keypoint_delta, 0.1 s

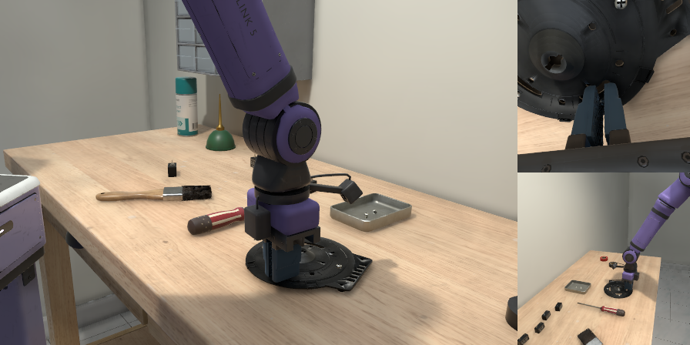R 34 311 587, 3 100 3, 52 1 -85, 7. Camera 331, 0 29 96, 100 -1 0

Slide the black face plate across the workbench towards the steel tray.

R497503507508500497495500505
